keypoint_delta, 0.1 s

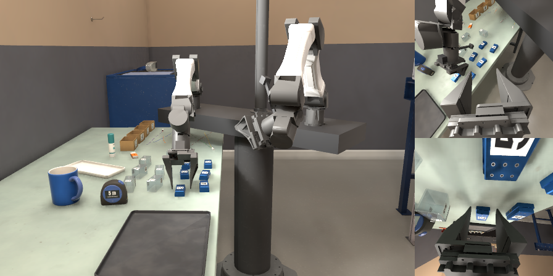R -87 414 1072, 1 80 -59, 100 1 2, 54. L 109 229 1073, -54 53 65, 80 9 59, 54. Camera 428, 0 24 97, 100 2 0

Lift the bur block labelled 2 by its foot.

R501501497495498497504498497 L500500500
